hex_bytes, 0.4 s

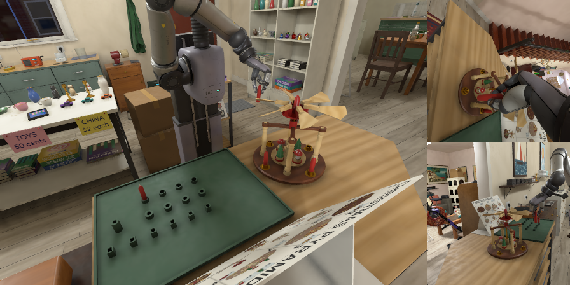R 154 257 738, -11 96 -26, 93 1 -37, 4, tips 12 26 104, 13 48 106, 6 37 58, -8 34 51. Base. Camera 485, -4 54 84, 100 7 0

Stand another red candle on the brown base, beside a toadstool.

8B4981C97850801917FE6800800800800800800800800800800800800800800800
